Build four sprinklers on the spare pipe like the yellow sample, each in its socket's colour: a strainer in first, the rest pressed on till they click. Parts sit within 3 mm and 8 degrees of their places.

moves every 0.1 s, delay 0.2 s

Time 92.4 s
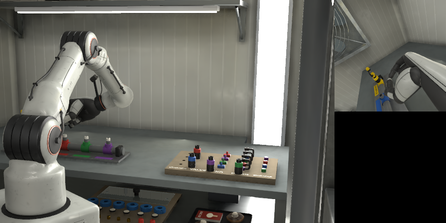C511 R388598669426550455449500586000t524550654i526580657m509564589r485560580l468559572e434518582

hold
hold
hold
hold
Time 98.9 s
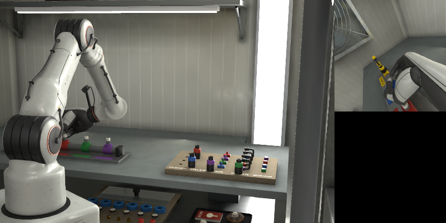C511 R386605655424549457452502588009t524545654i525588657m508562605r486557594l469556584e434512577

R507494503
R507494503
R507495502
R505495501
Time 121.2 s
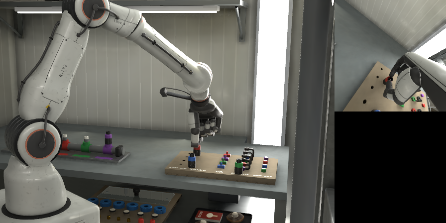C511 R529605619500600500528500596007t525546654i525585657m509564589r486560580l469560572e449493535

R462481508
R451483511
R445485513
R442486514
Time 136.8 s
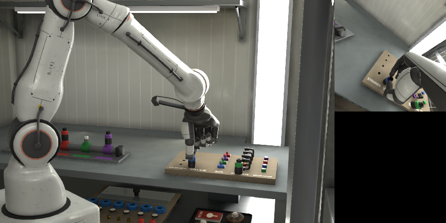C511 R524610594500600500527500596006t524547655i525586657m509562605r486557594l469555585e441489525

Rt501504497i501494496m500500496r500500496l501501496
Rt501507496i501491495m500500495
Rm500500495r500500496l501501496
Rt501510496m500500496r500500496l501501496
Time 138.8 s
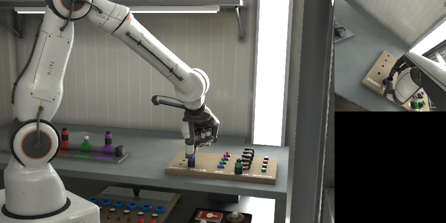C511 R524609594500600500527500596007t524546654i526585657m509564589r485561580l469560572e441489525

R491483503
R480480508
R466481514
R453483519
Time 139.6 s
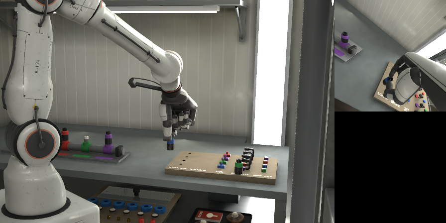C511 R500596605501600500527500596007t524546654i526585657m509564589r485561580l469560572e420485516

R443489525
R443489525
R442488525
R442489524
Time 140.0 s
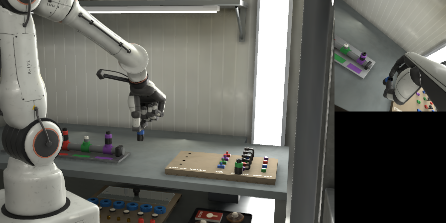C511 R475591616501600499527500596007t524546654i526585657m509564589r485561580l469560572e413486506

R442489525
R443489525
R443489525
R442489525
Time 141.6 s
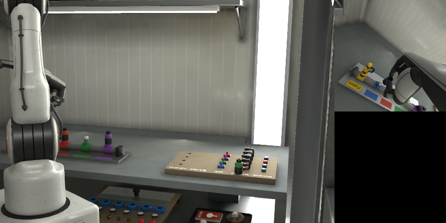C511 R386590655501600500527500596007t524546654i526585657m509564589r485561580l469560572e413487531

hold
hold
hold
R501499499
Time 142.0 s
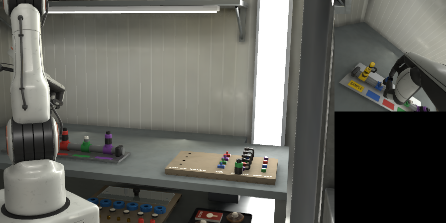C511 R386591655500600500527500596007t524546654i526585657m509564589r485561580l469560572e413487531

R502499499t501509497i501490495
hold
hold
hold
hold
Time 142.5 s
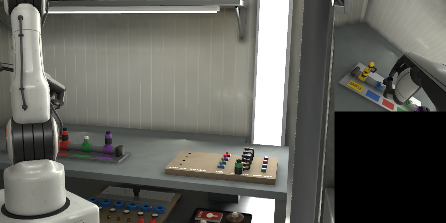C511 R386591655500600500527500596007t524546655i525584657m509564589r485561580l469560572e413487531

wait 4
R501500499
R501503499
R501505499
R501505499
R501504499
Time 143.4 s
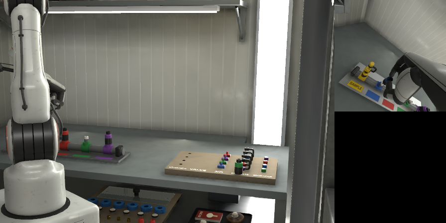C511 R386592655500600500527500596007t524546655i525584657m509564589r485561580l469560572e413487531

R500504499
R500504499
R500504499
R501504499
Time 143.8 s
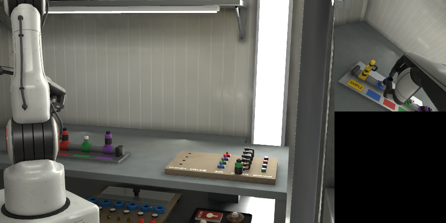C511 R386594654500600500527500596007t524546655i525584657m509564589r485561580l469560572e412487532

R501505499
R501505499
R500505499
R500504499
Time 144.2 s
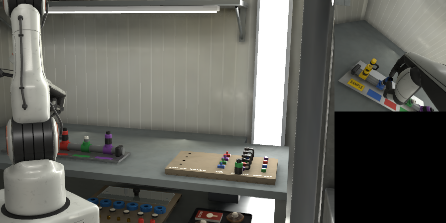C511 R386597654500600500527500596007t524546655i525584657m509564589r485561580l469560572e412487533

R501503499
R501502499
R501502499
R500502499
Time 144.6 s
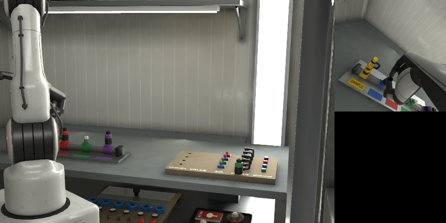C511 R386599654500600500527500596007t524546655i525584657m509564589r485561580l469560572e412487534

R500502500
hold
R501501499
hold
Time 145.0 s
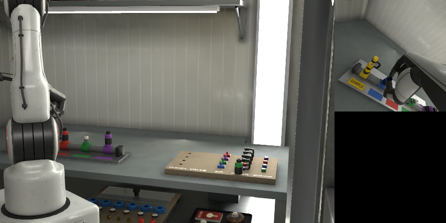C511 R386600655500600500527500596007t524546655i525584657m509564589r485561580l469560572e412487534

hold
R500502499
R500504499t502516493i503485492m500500502r500499501l501499501
R501506499t503525487i505477486
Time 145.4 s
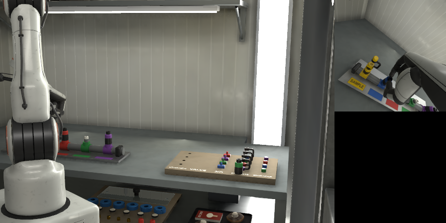C511 R386600654500600500527500596007t524546655i525584657m509564589r485561580l469560572e412487534

R501507499t503528485i505475484m500500501
R501508498t504529485i506473483m500500499r500501499
R501511498t503529485l500501499
R501512498
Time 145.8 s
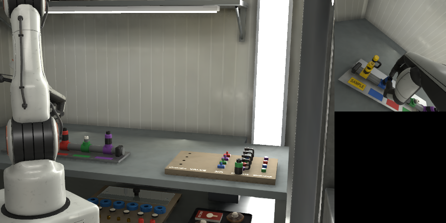C511 R386601655500600500527500596007t524546655i526584657m509564591r485560581l469559573e412488535

R501513497m500500499
R501514497
R501516497
R501516497
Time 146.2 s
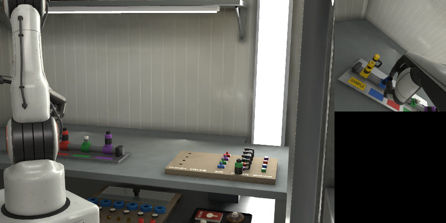C511 R386602654500600501527499596007t524546654i525584657m509564589r486561580l469560572e411488535

hold
R500511498
R499507498
R499503499
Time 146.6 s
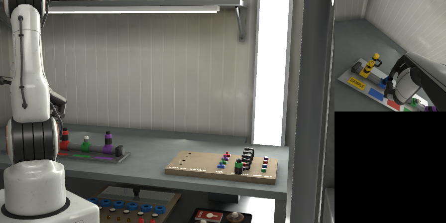C511 R387602654500600501527499596007t523546654i525584656m509564589r486561580l469560572e411488535

R499500499
R499499499
R499499499500500500500
hold
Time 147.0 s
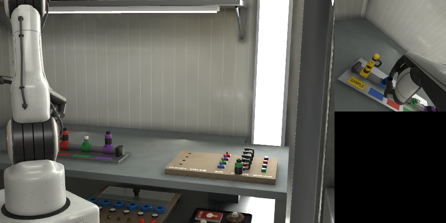C511 R387602654500600500528500596006t523546655i525584657m509564589r486561580l469560572e411488535

hold
R501499499
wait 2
R500499499
Rt503518492i504483491
R499499499t501503499i501497499
Rt499499500i499501500
Rt499498500i499502500
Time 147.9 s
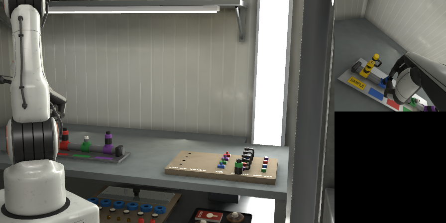C511 R387602654500600500528500596006t524547655i527585658m509564589r486561580l469560572e412488535

Rt500497500i499503500
Rt500496500i499503500
Ri499505499m500498507r500497504l501498505
Rt501499499i500503499m500499508r500496506l500498504
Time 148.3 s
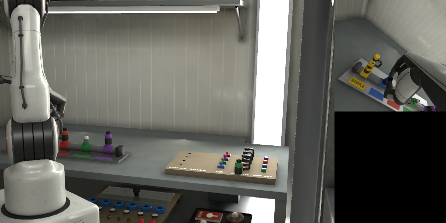C511 R386602654500600500528500596011t523544655i525587658m509564589r486561580l469560572e411488535

Rm500500508r500498509l501497508
Rm500500508r500499507l501499505
R501498499m500499507r500500506l500501504
R500495499l501500502
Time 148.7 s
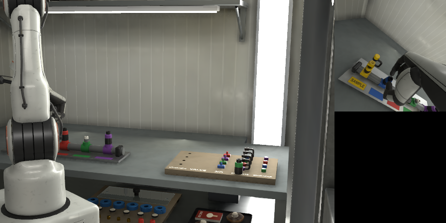C511 R386602654500600500528500596012t524543654i525591657m509563600r486557589l469556580e411488535

R500490500m500500503r500500503l501500502
R500486500
R503483498l500499502
R509482495
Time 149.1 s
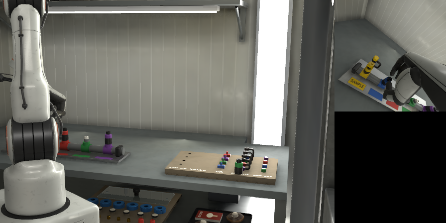C511 R386598654500600500527500596012t524543654i525591657m509562605r486557593l470557583e412487533

R520483491500498500500
R535487484500497500500
R548491479500496500500
R555496475499495500500
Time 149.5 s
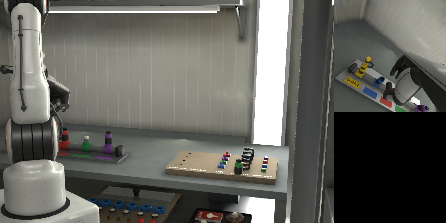C511 R395591651500600501525499597012t524543654i525591657m509562605r486557594l469556584e416486525

R557499474499495500500
R556501475500495500500
R553500477500495500500
R550500478499496499500
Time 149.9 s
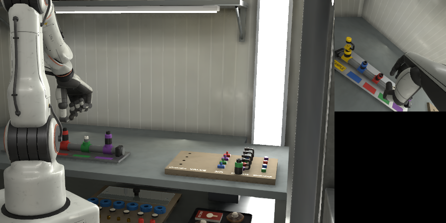C511 R419591640499600501517499598012t524543654i525591657m509562605r486557594l469556584e418485511

R548500478499496499500
R548501478499496499500
R549500478500495499500
R551501477500495499500
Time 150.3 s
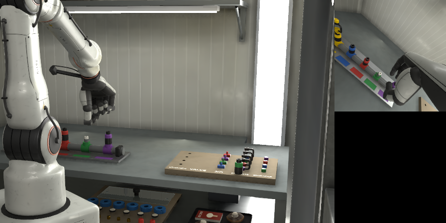C511 R441591631499600501511500599012t524543654i525591657m509562605r486557594l469556584e416486506

R554501476499495499500
R557501474499495500500
R560501473499495500500
R561501474499494499500
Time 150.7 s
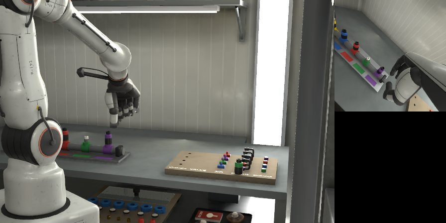C511 R465591620499600501504499600012t524543654i525591657m509562605r486557594l469556584e415485509

R560502474498494499500
R559502474498495499500
R559502474499495499500
R559502474499494499500
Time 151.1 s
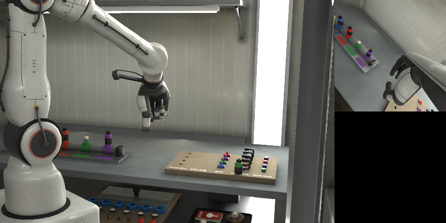C511 R492592609499600501496499600012t524543654i525591657m509562605r486557594l469556584e423485519

R560501473498494499500
R559501473498495500500
R560501474499495500500
R560502474499495499500
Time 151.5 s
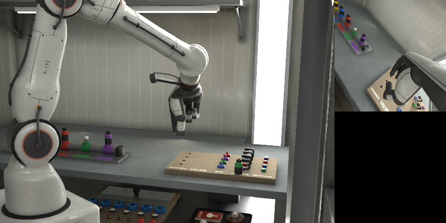C511 R518592597499600501487499599012t524543654i525591657m509562605r486557594l469556584e441489525

R559502474499495499500
R556503475499495499500
R551504477499495499500
R543505480499496499500
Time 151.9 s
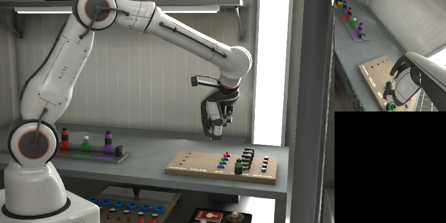C511 R544593586500600501479499598012t524543654i525591657m509562605r486557594l469556584e462497527

R531505486
R519504491499499499500
R509502496
hold
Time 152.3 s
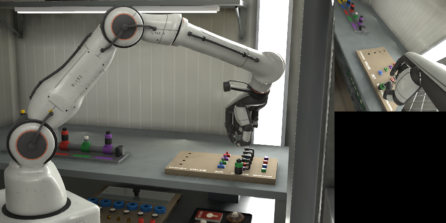C511 R559595579500600500475499597012t524543654i525591657m509562605r486557594l469556584e475506527

hold
hold
R499499500500500500500
R499499500
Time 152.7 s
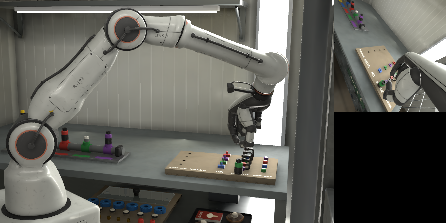C511 R560596579500600500475500597012t524543654i525591657m509562605r486557594l469556584e475506527

hold
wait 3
R498509500
R498520501
R498525501
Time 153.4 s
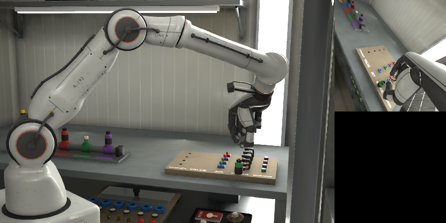C511 R560596579500600500475500597012t524543654i525591657m509562605r486557594l469556584e475507527

R499524500
R499519499
R499515499
R498508500
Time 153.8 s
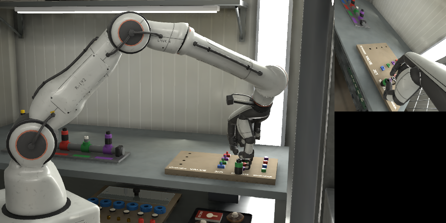C511 R560607579500600500475500597012t524543654i525591657m509562605r486557594l469556584e478509528

hold
R499498500
Rt500503500i500497500
Rt500505500i500495500
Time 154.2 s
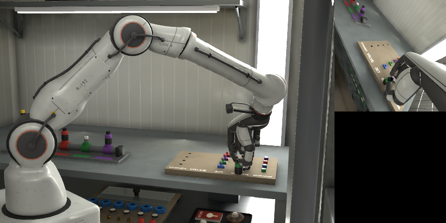C511 R560610579500600500475500597012t524543654i525591657m509562605r486557594l469556584e478510528

Ri500495500
Rt500503500i501495500
Rt500502500i501495500
Rt500500499i500497498m500500499r500500499
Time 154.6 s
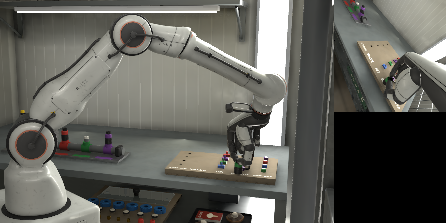C511 R560610579500600500475500597006t524547654i525586657m509562605r486557594l469556584e478510528

Rt501504497i501494496m500500496r500500496l501501497
Rt501508496i501492495m500499495l501501496
Rm500500495r500500496
Rt501510496i502492496m500500495r500500496l501501497
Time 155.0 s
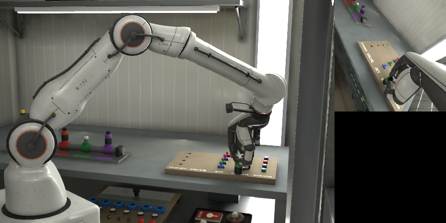C511 R560610579500600500475500597006t525545654i525585656m509562602r486557591l470556582e478510528

Rm500500496r500500496l501501497
Rm500500496r500501496l501501497
Rm500500496r500501496l500501497
Rm500500496r500501496l500501497
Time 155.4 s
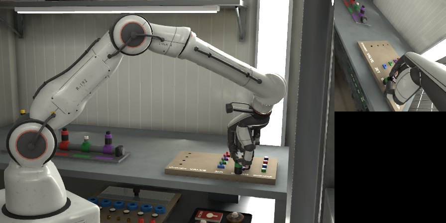C511 R560610579500600500475500597006t525546654i526585656m509562596r486557586l470557578e478510528

Rm500500496r500501496l500501497
R498499500
Rm500502498r499502498l500501498
R498499500
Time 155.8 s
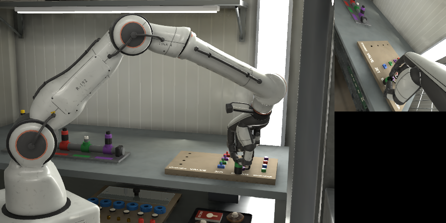C511 R560610579500600500475500597006t525546654i526585656m509562591r486558582l469559574e478509528

hold
Rm500501499r500502499
hold
R499498500
R499496500
R499493499
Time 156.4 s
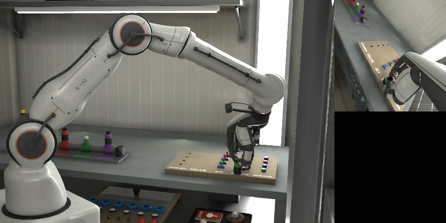C511 R559610580500600500475500597007t525546654i526585656m509564589r486561580l469560572e478509528

R499491499
R496487501
R491483504500501500500
R481480509500502500500
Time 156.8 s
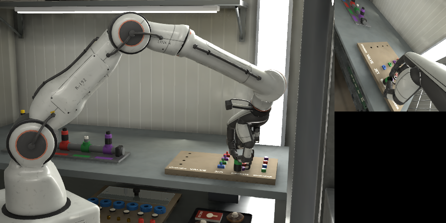C511 R559606580500600500475500597007t525546654i526585656m509564589r486561580l469560572e477508528

R468480515500504500500
R456482521500505500500
R448484524500506500500
R445486526500506500500
